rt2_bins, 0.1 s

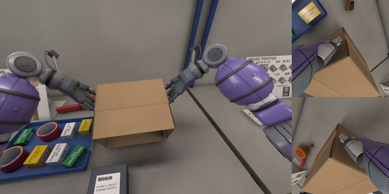R 562 -118 260, 3 99 -16, 20 -16 -97, 30, tips 55 104 74, 27 143 97, 5 154 101, -18 146 97. L 561 98 259, 5 -99 -16, -20 -17 97, 30, tips 55 -104 75, 27 -144 97, 4 -154 101, -18 -144 98. Base. Head -8 37. Camera 171 -12 512, 79 -11 -60, -14 -99 0

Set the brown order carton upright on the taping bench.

0 134 128 119 128 145 128 215 128 128 128 128 128 128 128 128 128 128 128 128 134 128 118 128 145 127 215 128 128 128 128 128 128 128 128 128 128 128 128 128 128 128 128 128
